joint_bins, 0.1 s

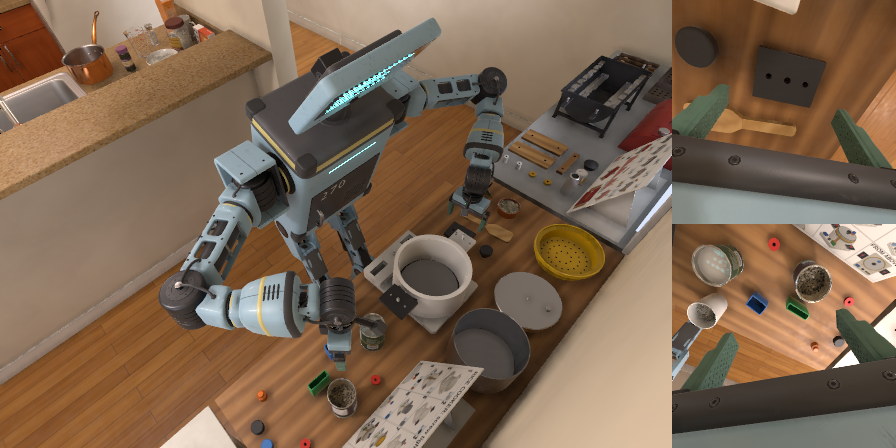R joints 113 62 -89 111 94 -95 4, 442 -318 311, 0 0 -100, 71 -70 0, 105. L joints 98 72 -114 125 66 -65 -24, 329 341 92, 0 1 -100, -99 -12 0, 110. Torso joints 474. Base. Camera 738 -514 1209, -50 36 -79, 65 75 -7

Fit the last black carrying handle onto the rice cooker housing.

128 128 128 128 128 128 128 243 126 127 128 126 126 130 129 255 128 128 128 128
